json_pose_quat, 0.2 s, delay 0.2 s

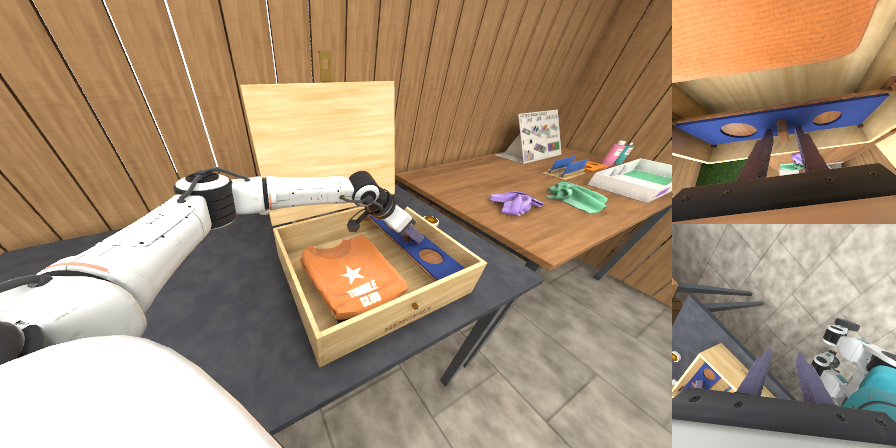R 356 -209 1042, 18 18 -97, -97 -12 -20, 46. L 698 166 900, 61 -36 -70, 50 86 0, 40. Base. Head 35 35. Camera 142 51 1300, 67 47 -57, 57 -82 0
{"right": {"position": [0.356, -0.209, 1.042], "rotation": [0.128, -0.750, 0.649, -0.010], "gripper": 0.046}, "left": {"position": [0.698, 0.166, 0.900], "rotation": [0.371, 0.240, 0.891, -0.100], "gripper": 0.040}, "base": [0.000, 0.000, 0.000], "head": [0.612, 0.611]}

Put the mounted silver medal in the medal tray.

{"left": {"position": [0.678, 0.178, 0.935], "rotation": [0.367, 0.224, 0.898, -0.095]}}
